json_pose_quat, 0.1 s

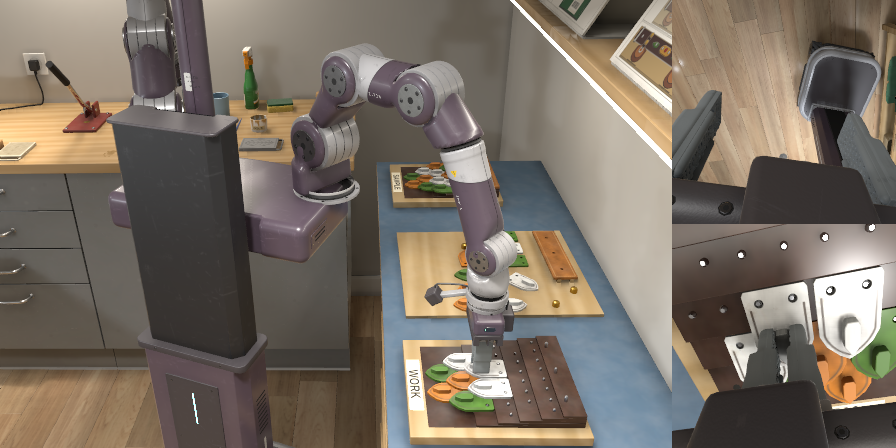R -89 -541 49, 0 0 -100, -94 -35 0, 11. L 364 378 263, 0 0 -100, 0 -100 0, 94. Base. Camera -1066 -698 849, 81 35 -47, 39 -92 -3
{"right": {"position": [-0.089, -0.541, 0.049], "rotation": [0.001, -0.821, 0.571, 0.001], "gripper": 0.011}, "left": {"position": [0.364, 0.378, 0.263], "rotation": [0.000, 1.000, 0.000, 0.001], "gripper": 0.094}, "base": [0.000, 0.000, 0.000]}

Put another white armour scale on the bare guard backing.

{"right": {"position": [-0.088, -0.541, 0.048], "rotation": [0.002, -0.821, 0.571, 0.001], "gripper": 0.030}}
